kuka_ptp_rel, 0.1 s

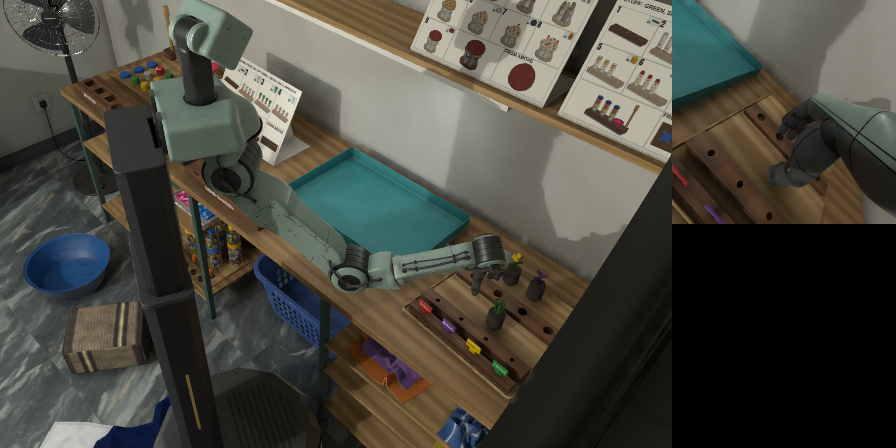R joints 28 38 77 33 -96 -53, 702 -193 163, -1 1 -100, 82 58 -1, 60, tips 20 17 149, 30 96 150, 8 96 150, -14 48 79. Torso joints 663. Base. Camera -116 -1086 1400, 28 68 -68, 93 -36 3

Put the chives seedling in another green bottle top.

PTP_REL {A1 0.59, A2 2.36, A3 -4.95, A4 0.10, A5 2.07, A6 -1.80}
